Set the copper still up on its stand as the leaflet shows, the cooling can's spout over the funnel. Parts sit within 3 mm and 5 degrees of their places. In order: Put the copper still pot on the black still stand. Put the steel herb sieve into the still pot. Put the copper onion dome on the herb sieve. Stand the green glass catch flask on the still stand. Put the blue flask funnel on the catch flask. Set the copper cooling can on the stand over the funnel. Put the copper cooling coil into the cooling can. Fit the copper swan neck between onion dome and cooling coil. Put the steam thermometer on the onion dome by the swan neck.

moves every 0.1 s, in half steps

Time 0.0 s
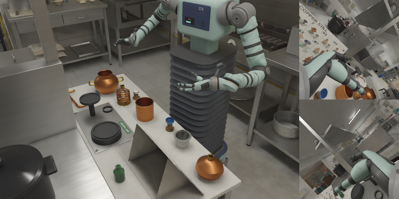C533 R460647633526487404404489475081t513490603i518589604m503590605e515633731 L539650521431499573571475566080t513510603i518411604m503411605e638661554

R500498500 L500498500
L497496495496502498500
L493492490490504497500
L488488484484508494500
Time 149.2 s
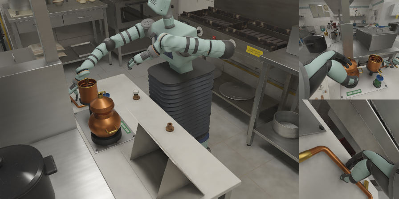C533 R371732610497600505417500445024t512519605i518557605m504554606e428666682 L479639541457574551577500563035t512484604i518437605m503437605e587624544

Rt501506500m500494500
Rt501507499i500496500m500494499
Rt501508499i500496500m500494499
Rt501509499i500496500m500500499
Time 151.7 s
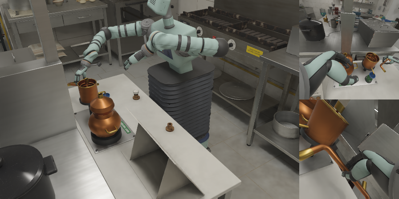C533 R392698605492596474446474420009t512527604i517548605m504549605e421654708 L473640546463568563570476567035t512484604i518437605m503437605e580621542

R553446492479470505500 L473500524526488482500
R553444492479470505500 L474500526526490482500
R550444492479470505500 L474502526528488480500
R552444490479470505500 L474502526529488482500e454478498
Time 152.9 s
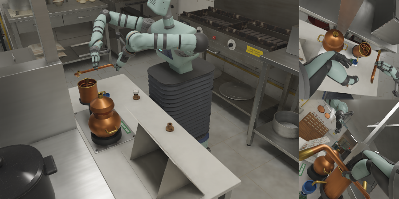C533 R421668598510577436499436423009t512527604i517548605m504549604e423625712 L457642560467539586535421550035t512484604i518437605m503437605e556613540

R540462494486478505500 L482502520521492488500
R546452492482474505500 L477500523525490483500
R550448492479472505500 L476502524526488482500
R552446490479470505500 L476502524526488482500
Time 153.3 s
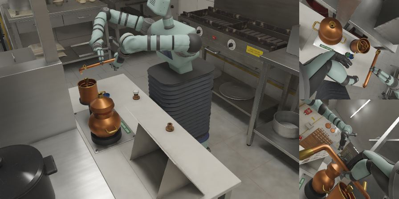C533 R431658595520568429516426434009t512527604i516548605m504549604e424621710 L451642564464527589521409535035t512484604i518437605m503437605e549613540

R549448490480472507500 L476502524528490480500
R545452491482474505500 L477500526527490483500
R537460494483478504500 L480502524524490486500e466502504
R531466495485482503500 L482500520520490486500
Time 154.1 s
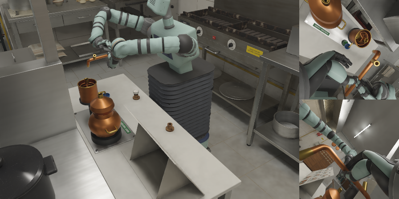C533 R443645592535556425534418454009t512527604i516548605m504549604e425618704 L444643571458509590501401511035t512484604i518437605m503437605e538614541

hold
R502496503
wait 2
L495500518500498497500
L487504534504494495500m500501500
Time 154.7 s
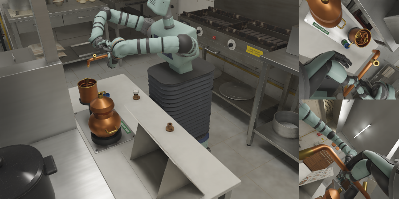C533 R444645592535556425534418454009t512527604i516548605m504549604e425619704 L443643573457509590499401510035t512484604i518437605m503437605e537614541

Rt502531486i500479490 L483506541503494493500
L481506545501496494500
L482502544500496497500
L485500538
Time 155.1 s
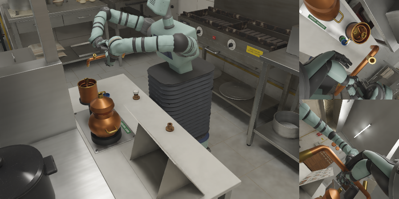C533 R443645592535556425534418454009t512527605i517548605m504549604e425619704 L438645582454510588496400509034t512484604i518437605m503438605e533613543

L489500530
L492500520500500500500
L496500512
hold
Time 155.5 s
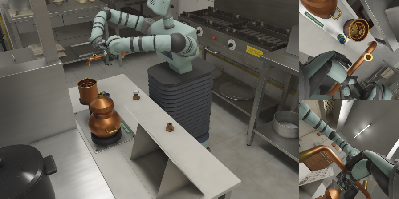C533 R443645592535556425534418454009t512527605i517548605m504549604e425619704 L436646586454510588495400509034t512484604i518437605m503438605e531613544

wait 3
Lt500498500i500503500m500502500
Lt500496500i500505500m500504500
hold
Lt500496500i500505500m500504500
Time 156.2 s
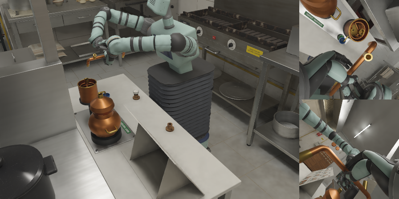C533 R443645592535556425534418454009t512527605i517548605m504549604e425619704 L436646586454510588496400509028t512482604i518441605m503441605e531613544

Lt500497500i500505500m500504500
Lt500497500i500505500m500504500
Lt500497500i500505500m500504500
Lt500497500i500505500m500504500
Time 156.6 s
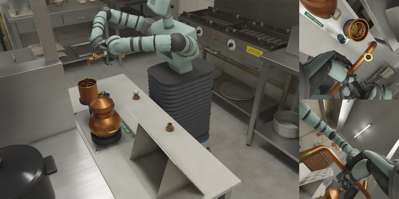C533 R444645592535556425534418454009t512527605i517548605m504549604e425619704 L436646586454510588496400509020t512478604i518447605m503445605e531613544

Lt500497500i500505500m500504500
Lt500496500i500505500m500504500
Li500506500m500504501
Lt500496500i500501499m500505500
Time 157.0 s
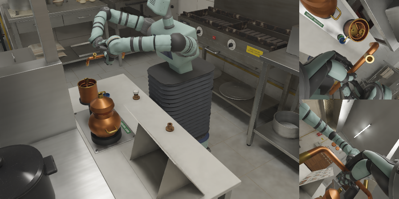C533 R443645592535556425534418454009t511527605i517547605m504549604e425619704 L436646586454510588496400509012t513475604i518451606m503449605e531613544

Lt500498500i500503499m500501500
Lt501491497i499506497m500502498
Lt502486495i499511496m500503497
Lt502485495i499511496m500505497
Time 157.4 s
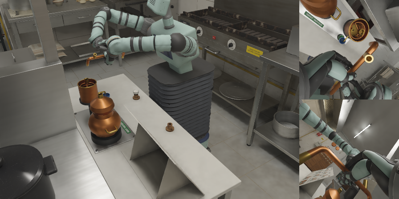C533 R444645592535556425534418454009t511527605i517547605m504549604e425619704 L436646586454510588496400509010t513474604i518452605m503450605e531613544

Li499512496m500506498
Rt504531485i499480490 Lt501486496
hold
hold
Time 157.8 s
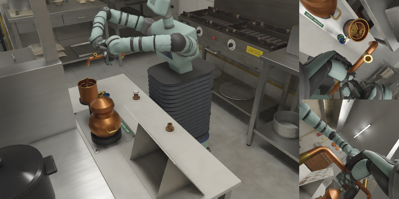C533 R444645592535556425534418454009t511527605i518547605m504549604e425619704 L436646586454510588496400509009t512474604i517453605m503451605e531613544

Ri498481491
Rt503524490i498486494m500493497
Rt501509498i499495498m500497499
Rt500499500i501500500m500500499
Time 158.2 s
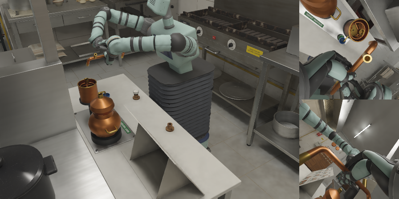C533 R444645592535556425534418454010t511526605i518548605m504550605e425619704 L436646586454510588496400509008t512473604i517454605m503451605e531613544

Rt500498500i501501500m500501500
Rt500498500i501502500m500502500
Rt500498500i500502500m500502500 Lt501492498
Rt500496500i500507500m500506500 Lt502493497i500507497m500502499
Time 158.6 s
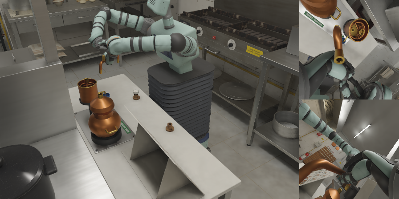C533 R443645592535556425534418454014t511524605i519550605m504552605e425619704 L436646586454510588496400509000t512466602i517458604m503455603e531613544

Rt501492500i499512500m500511500
Ri499511500 Lt502492497
Ri499508500 Lt502494498m500501500
Rt501498500 Lt502493497
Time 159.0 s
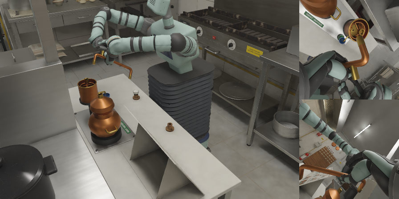C533 R443645592535556425534418454031t512517605i518560605m504561605e425619704 L436646586454510588496400509000t512465602i517458604m503456603e531613544

Lt502495499i500506498
Lt502493497i500507497
Lt502495498i500506497
R501496504 Lt502493497i499507497
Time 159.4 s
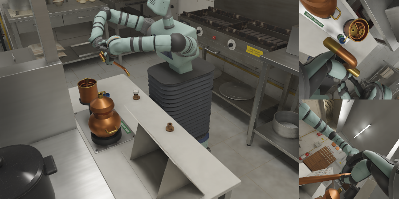C533 R443645592535556425534418454034t512516605i518563605m504562605e425619704 L436646586454510588496400509000t512465602i518459604m503456603e531613544

R498488514
R493480525 Lt502492497i498508497m501502500
R488472535
R483468541
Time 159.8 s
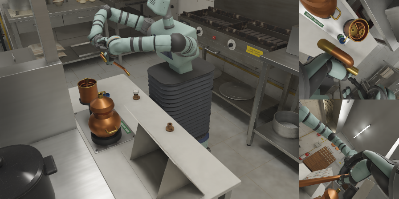C533 R442641597535556425534418454034t512516605i518563605m504562605e426616709 L436646586454510588496400509000t512465602i516459604m504456604e531613544

R483470539 Lt502491497i500509496m500503499
R487474534
R492482520
Li500510496
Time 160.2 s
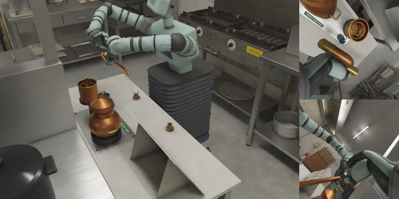C533 R438636603535556425534418454034t512516605i518563605m504562605e427614715 L436646586454510588496400509000t511465602i516459604m504457604e531613544

hold
hold
Lt503490496
hold
R503498505504504495500
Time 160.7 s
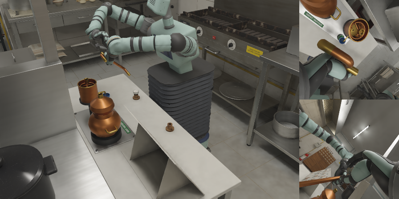C533 R438636603535556425534418454034t512516605i518563605m504562605e427614715 L436646586454510588496400509000t511465602i515459605m504457604e531613544

R505498507508506490500e504490499
R506496505512508486500e507484500
R507494507516512481500
R507496510518514477500
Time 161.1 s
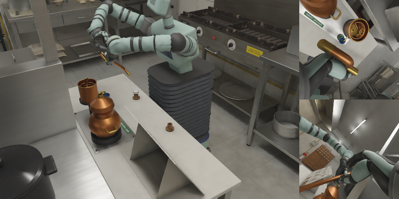C533 R439636604537559428522419445034t512516605i518563605m504563605e429611717 L436646586454510588496400509000t511465602i515459605m504457604e531613544

R507496510520516476500
R507496507520516476500
R509496509520516476500
R507496510520518476500
